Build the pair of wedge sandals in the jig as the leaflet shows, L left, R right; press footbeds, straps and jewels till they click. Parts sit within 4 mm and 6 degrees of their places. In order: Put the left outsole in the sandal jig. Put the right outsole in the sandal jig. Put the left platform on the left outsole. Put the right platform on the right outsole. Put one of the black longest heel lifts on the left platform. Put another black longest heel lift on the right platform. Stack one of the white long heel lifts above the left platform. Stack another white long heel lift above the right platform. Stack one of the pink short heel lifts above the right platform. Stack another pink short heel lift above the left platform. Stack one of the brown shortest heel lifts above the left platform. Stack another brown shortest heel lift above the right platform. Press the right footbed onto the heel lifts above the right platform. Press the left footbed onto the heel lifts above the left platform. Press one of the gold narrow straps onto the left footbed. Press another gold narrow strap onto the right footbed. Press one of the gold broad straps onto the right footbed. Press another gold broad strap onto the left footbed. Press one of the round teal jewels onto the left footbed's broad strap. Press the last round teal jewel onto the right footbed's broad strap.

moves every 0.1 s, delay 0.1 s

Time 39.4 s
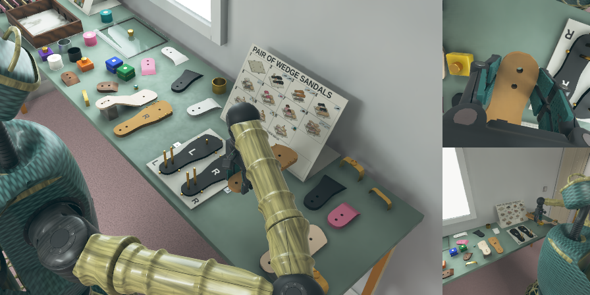C545 R507753476501600500436500577057e535709360

R450501536500499501500e510485553
R450501536e508485556
R450500536501499500500e505485558
R449500536e502486561
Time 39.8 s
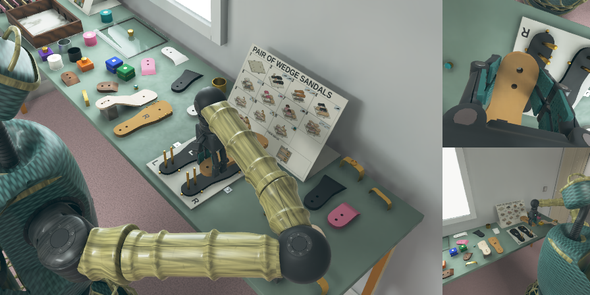C545 R488754490500600499436501577057e539704378

R449500536e499486562
R452501535e496487560
R455500532e493488557
R461500527e492491549
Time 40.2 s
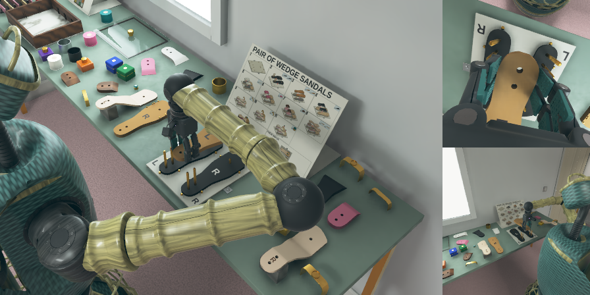C545 R468754505501600500435501576057e539697405

R469501522e492492538
R481504515e495497524
R490507508
R496505503
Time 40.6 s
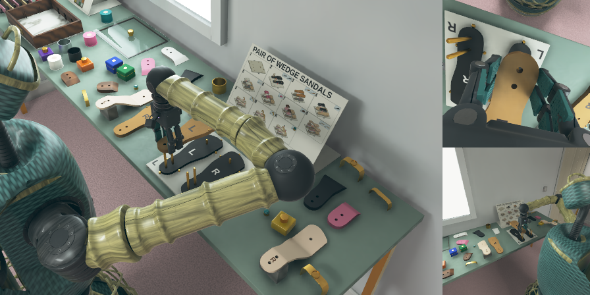C545 R456755513500600500435500576057e536694422

hold
hold
R500500500500499500500
hold
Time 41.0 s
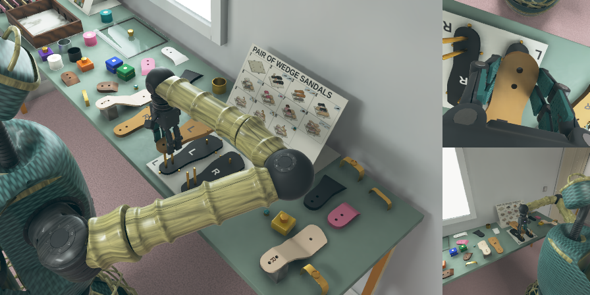C545 R456756514500600500435500576057e536694423

R500500500500500500500
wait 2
R499502500
R499505499
R499507499
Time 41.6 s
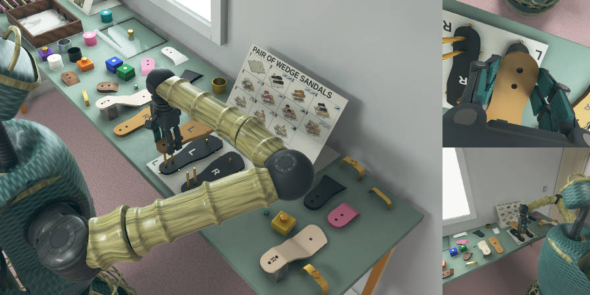C545 R456756514500600500435500576057e536695423

R500508500
R500509501
R500509500e502508501
R499512500e503509501
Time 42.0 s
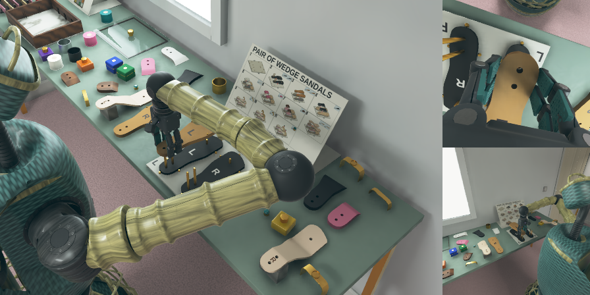C545 R456760513500600500435500576057e536696424

R500515500e502509502
R500517501e502510503
R500519500
R500519500
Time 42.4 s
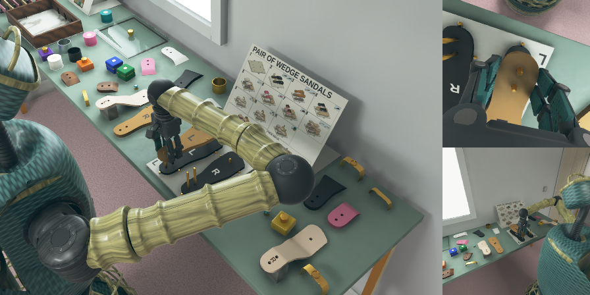C545 R456766513500600500435500576057e537700425

R499518500
R499516501e502511503
R500514500
R500512500
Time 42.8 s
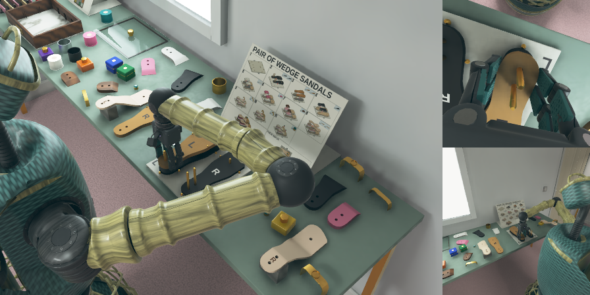C545 R456775514500600500435500576057e538705426

R500508500
R499504500
hold
hold
